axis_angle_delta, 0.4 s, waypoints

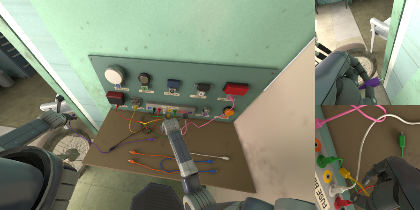R 539 34 108, 79 48 -37, -18 -39 -90, 12, tips 31 27 124, 21 65 125, 6 43 74, -9 40 66, -21 39 60. L 419 581 178, 52 -9 -85, 0 -99 10, 2, tips 19 -33 108, 19 -56 109, 7 -45 63, -10 -44 55, -22 -42 50. Base. Camera 109 14 757, 64 9 -76, 15 -99 0

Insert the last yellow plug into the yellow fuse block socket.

right position: 0.2 0.0 -0.5; gripper: 1.2; thumb: 0.0 0.0 0.0; index: 0.0 0.0 0.1; middle: 0.0 0.0 0.0; ring: 0.0 0.0 0.0; little: 0.0 0.0 0.0
left position: 0.0 0.0 0.0; gripper: 0.0; thumb: 0.2 -1.7 -0.9; index: 0.4 1.8 -1.3; middle: 0.0 0.0 0.0; ring: 0.0 0.0 -0.1; little: 0.0 0.0 0.0
base: 0.0 0.0 0.0
